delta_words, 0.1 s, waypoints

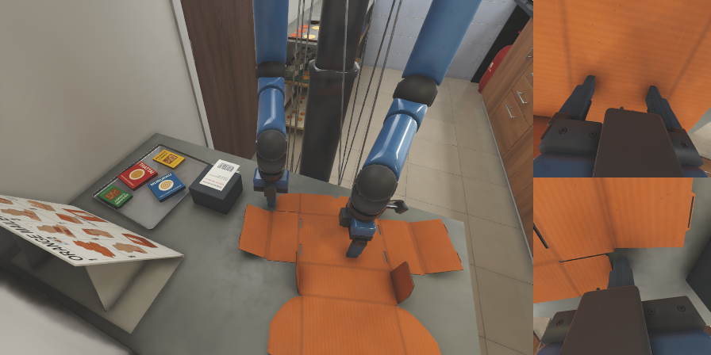R 4 597 459, 0 100 0, -99 0 11, 0. L 215 595 330, 0 100 0, 11 0 99, 80. Base. Camera 610, -1 73 68, 100 2 0

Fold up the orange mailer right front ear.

R right 10 up 5 near 3 tipaway 0 L down 9 away 1 tipaway 0 open 1 B500500501
